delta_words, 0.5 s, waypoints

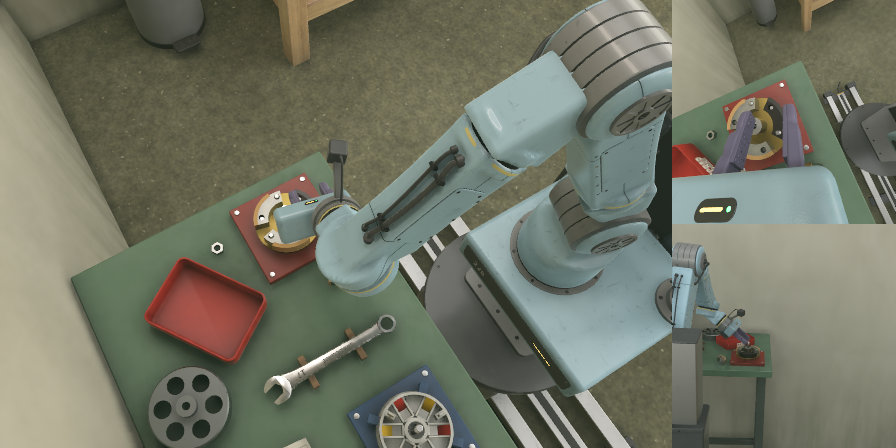R -18 769 382, -25 62 75, 95 1 31, 34. Camera 1692, 0 92 39, 100 -1 0

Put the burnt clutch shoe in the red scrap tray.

R left 1 down 16 near 1 ccw 1 close 5
